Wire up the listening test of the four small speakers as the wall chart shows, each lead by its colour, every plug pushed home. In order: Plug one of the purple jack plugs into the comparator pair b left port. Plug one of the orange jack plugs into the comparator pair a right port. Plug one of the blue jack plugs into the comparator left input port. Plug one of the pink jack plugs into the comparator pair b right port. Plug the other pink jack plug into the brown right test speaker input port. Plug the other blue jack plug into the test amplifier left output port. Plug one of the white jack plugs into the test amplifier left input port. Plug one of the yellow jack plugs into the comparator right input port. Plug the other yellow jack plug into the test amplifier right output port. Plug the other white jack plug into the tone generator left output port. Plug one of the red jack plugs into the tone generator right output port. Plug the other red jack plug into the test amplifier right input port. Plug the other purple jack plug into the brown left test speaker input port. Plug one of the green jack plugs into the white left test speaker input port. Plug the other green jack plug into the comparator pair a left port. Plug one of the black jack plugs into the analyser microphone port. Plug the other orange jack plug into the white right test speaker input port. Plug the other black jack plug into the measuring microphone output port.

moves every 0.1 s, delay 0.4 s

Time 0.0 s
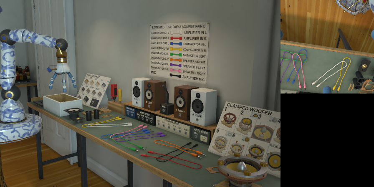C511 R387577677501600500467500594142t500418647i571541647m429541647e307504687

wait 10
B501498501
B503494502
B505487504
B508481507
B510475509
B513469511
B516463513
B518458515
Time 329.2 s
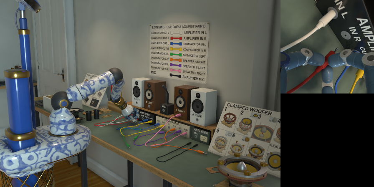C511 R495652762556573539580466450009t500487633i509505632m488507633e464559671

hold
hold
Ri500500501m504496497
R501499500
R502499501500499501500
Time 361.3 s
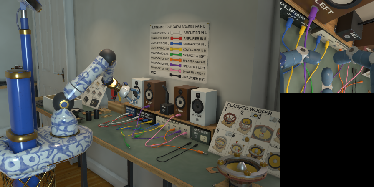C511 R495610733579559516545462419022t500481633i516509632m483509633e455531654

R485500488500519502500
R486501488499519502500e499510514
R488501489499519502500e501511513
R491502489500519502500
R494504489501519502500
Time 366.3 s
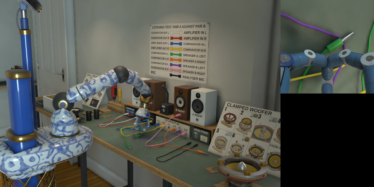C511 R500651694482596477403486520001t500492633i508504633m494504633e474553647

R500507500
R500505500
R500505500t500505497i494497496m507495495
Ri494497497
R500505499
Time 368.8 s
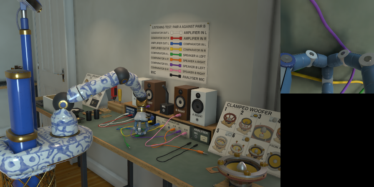C511 R501658696497597475408487463000t500493633i507503633m495503634e474555649

R501500501500482500500
R500500500500482500500
R501500500500482500500
R501500500501482500500i495497497m506496496
R501500500501482500500i494497496m506496495
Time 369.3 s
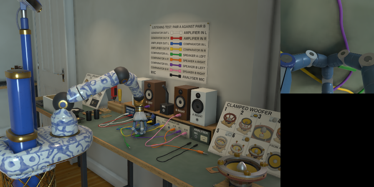C511 R502658697506597475426487434000t500493633i507503633m495503634e474555648

R501500499500482500500
R502500499500482500500
R502499500500482500500
R501499499500482500500
R501500499500484500500
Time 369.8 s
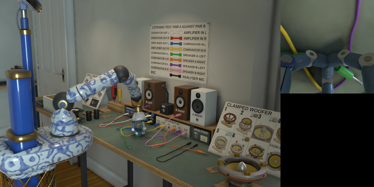C511 R503658697514597479453487412000t500493633i507503633m495504634e474553646

R501500499500487500500
R501500499500491500500
R501500500501494500500
hold
R500500499500499500500
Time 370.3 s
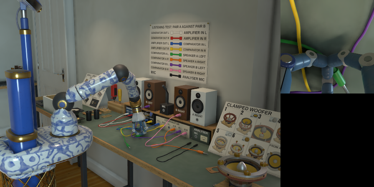C511 R504658697520597484484487402000t500493633i507503633m495504634e474551643

hold
hold
R500497500t500504497
R500494500500500499500t500500498i498499498m502498497
R500491501498501497500t500493499i505503499m494503498
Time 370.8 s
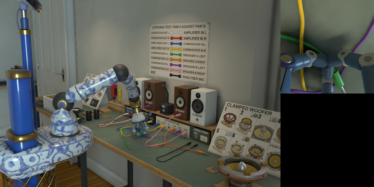C511 R504658697521597486492487401000t500493633i507503633m495504634e474550641

R499488502497502496500t500488501i510506500m489506499
R498486503495503493500t500489501
R497484504492504491500t500493500
R496484505491505489500i503502500e490495524
R497485505490505488500
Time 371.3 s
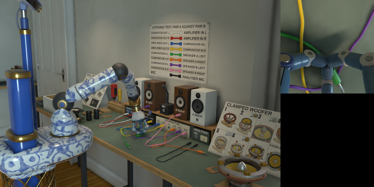C511 R504655697524596484490486401003t500489632i508504632m492504632e473549642

R497486504491504489500
R497489504492504490500
R498492503494503492500
R499495502496502495500
hold
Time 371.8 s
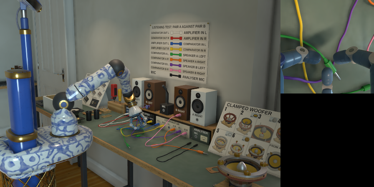C511 R503647699539587468479475406022t500480633i517509633m484509633e467545652

hold
R500500500
hold
hold
R499499497500501500500
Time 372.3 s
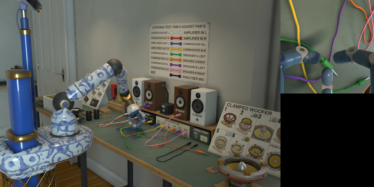C511 R503643700545580460472470409023t500480633i517509633m483509633e464545660

R497499494499503500500
R494499489499505500500
R490498484500507500500
R486497477500509500500
R483498471500511501500
R480498465500514501500
R478498461499515500500e498488482
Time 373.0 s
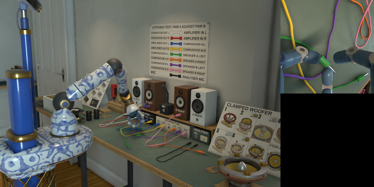C511 R501643696543579457467470410023t500480633i517509633m483509633e464544659

R477498460499515500500
R478499461499515501500
R481500465500514501500
R484501470500512501500
R488501476499510501500
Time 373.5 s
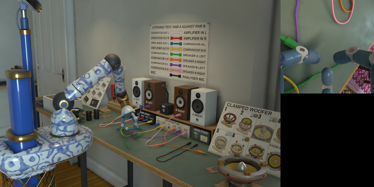C511 R490642678533580449448470420023t500480633i517509633m483509633e462537651

R492502482499507500500
R495502489500504500500
R498502494500503500500
R500501497
R500500499
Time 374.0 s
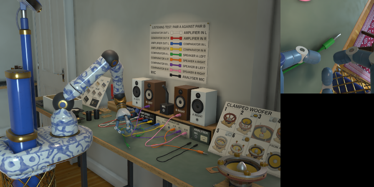C511 R481642662520580443432470433023t500480633i517509633m483509633e460532644

hold
hold
R502503497
R503506493
R505509489e507506493
R506512486500500501500
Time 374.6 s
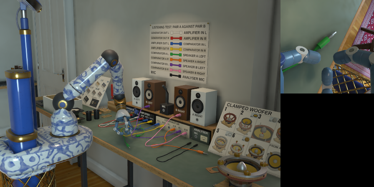C511 R480643659519580442430470436023t500480633i517509633m483509633e460531642

R507514485
R506514487
R503511492
R502506496
R501502498
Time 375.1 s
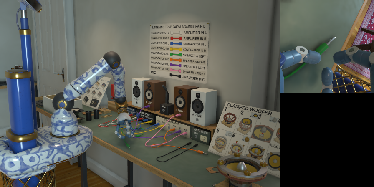C511 R482648654518580442430469436023t500480633i517509633m483509633e463534640

hold
hold
R499500500500501500500
hold
R500500500
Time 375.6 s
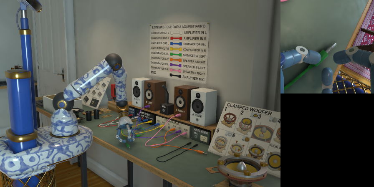C511 R484652650518580442430469436023t500480633i517509633m483509633e465536639

R500502500
R500505500
R500508500501500499500
R500510500
R500509500
R500508500
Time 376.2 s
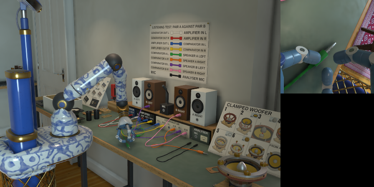C511 R484652650517580442429469436023t500480633i517509633m483509633e465536639

R500506500
R500504500
hold
hold
R500501500m499500500
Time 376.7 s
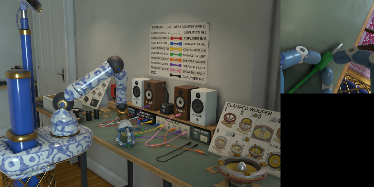C511 R484657650518580443429470436023t500480633i517509633m483509633e467540641

R500500500499500501500t500503500i498499500m502498500
Rt500505500i496498500m504497500
hold
Rt500504500i496498500m505497500
Rt500499500i496498500m500500499
Rt500498500i496498500
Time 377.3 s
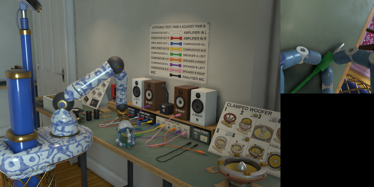C511 R484658650518580443429470436020t500482632i516509633m484509633e467540641

Rt500501499i499499499m502498498
R500500500t500504498i497498497m506496497
Rt500505498i496498497
Rt500503498i497499498
Ri499500500m504496497
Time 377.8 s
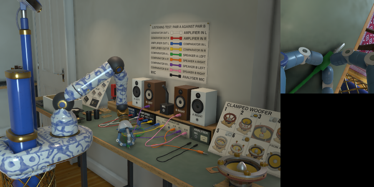C511 R484658650517580442429470436015t500483633i512507633m486509633e468540641

Ri500500501
Ri501501501
Rm504495497
hold
Rt500504498i500500501m504494496
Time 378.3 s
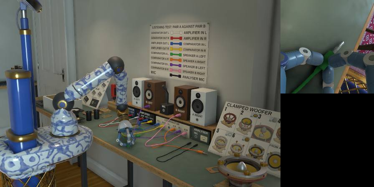C511 R484658650517580442429469436012t500484632i510506631m488509633e467540641

R500497500i498499500m505494496
R500494501
R501492502500498500500t500505497
R503490504500496500500i499499500m505494495
R505489508500494500500
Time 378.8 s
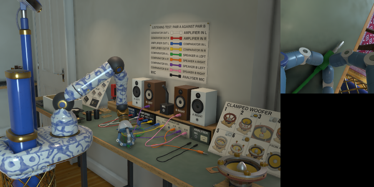C511 R484658650517580442429469436012t500484632i510506631m488508633e468540641

R506488511500491499500
R508488514500488499500
R510488517499486499500
R512490519499484499500e496497503
R512492521500482499500
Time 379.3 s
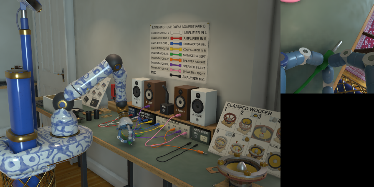C511 R485653653522580444434470431011t500484633i509505631m488508633e465537641

R513492521500482499500m505493494
R513492521499482499500i500500501m505493495
R513493521499482499500
R513493521500482499500
R513492521500482499500
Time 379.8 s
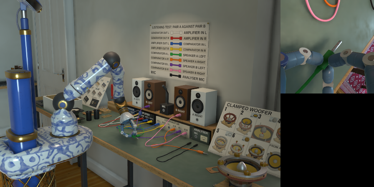C511 R492647663538579452456470415011t500484633i509505631m488508633e462534643

R512492520500482499500
R512492520500482499500
R513492520500482499500t500506496i500500499m506492494e499497495
R514493520500482499500i499499499m506491493
R514495520500482499500i498499499m507491493
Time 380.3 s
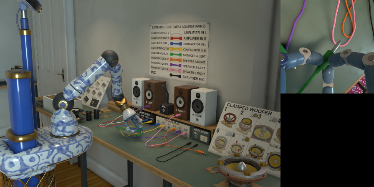C511 R500643675554578466486469406011t500484633i509505632m488508633e460532644

R514496519500482499500t500507496
R515498517500482499500i499500500
R517501514501482499500
R518504513501481499500
R519507512501482499500
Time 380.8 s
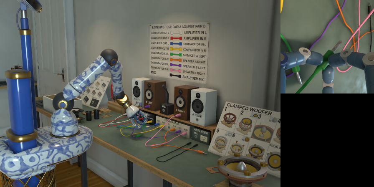C511 R507639687563576486518468407011t500484633i509505632m488508633e459530643

R520509512501482499500e512511488
R520511511501482499500e514513486
R521511509501482499500
R521511509501482499500
R521511510501482499500
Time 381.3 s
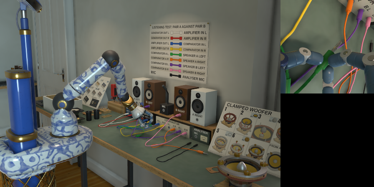C511 R517641696565575508547467418011t500484633i509505632m488508633e461532640

R521511511501483500500
R521511511501485500500
R519509510501488499500
R517508509501490499500
R514506509501493500500
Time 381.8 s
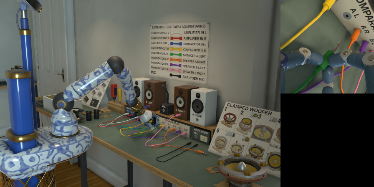C511 R528647702560574529571466438011t500484633i509505632m488508633e468539634

R512504508501496500500
R508502506t500506495m506491494
R505501504t500506496i501501501m505493495
hold
R501500500
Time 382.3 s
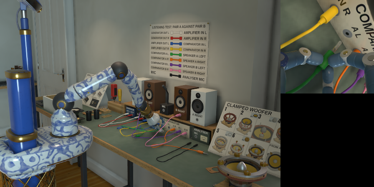C511 R537652708554574540581466452011t500484633i509505632m488508633e472546634

hold
hold
hold
R501500501
R502500501500499499500t500505497m504494496
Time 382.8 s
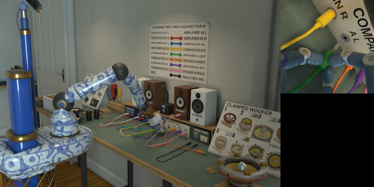C511 R539652709554573541582466453012t500484633i510506632m488508633e473548636

R502499502501499498500t500504497i501500500m503495497
R503499502
R503499503
R503499503500500499500i499499498
R503499503
R504499503
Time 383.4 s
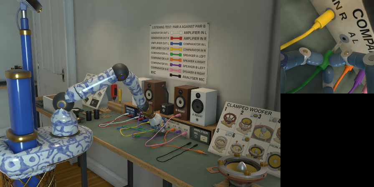C511 R540652710555573542581466453012t500484633i510506632m488508633e474549635

R504500503
R503500503
R502500502
R502499501
hold
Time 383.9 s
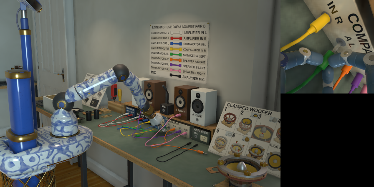C511 R542652712555572542581465453011t500484633i510505631m488508633e474550637

hold
hold
R499501500501499499500t500505497i498499499m505494496
R500500501503498497500
R501499501504497497500i498499499
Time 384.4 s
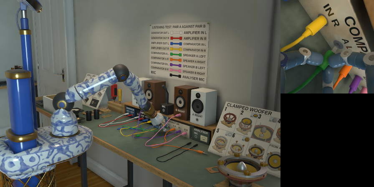C511 R543652713555572542581465453011t500484633i510505630m488508633e474550638

R502499502503497497500
R503499503
R504499504t500506496i499500499m506493495
R505500504t500507496i498499499m508493494
R505500504i497498498m509492493
